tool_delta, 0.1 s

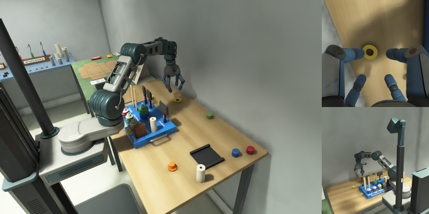R 38 557 1119, 6 100 3, -87 4 49, 68, tips 0 -44 157, 43 0 157, 0 43 157, -44 0 157. Base. Camera 676, -4 53 85, 100 8 0

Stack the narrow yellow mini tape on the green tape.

R484490545497505503501i499500500m500499500r500500500 B500500500
